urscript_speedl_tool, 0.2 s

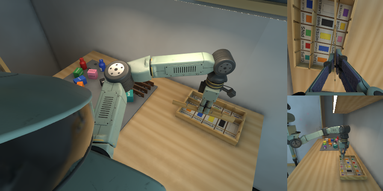R 268 578 483, -1 100 -1, -40 -1 -92, 3. Base. Camera 677, 0 71 70, 100 0 0

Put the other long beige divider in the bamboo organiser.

speedl(in_tool([0.115, -0.035, 0.023, 0.04, 0.02, 0.55]), a=5)
rq_move(255)
set_base([0.000, 0.000, 0.00])
